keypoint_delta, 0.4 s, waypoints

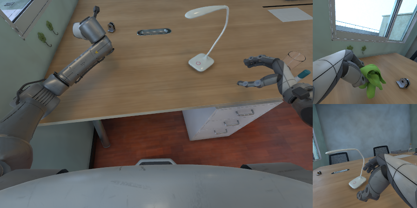R 332 347 351, -60 58 55, 40 -38 83, 70, tips 12 8 134, 25 94 136, 6 94 135, -12 95 131. L -360 394 694, 0 67 74, 99 12 -11, 2, tips 16 -38 135, 26 -56 136, 9 -57 138, -11 -52 132. Camera 527, 0 85 52, 100 0 0

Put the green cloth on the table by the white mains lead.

R501500500499501499498500500t500500500r500501500 L455546489469486512477487505t506455477i492527486m496518490r500500500
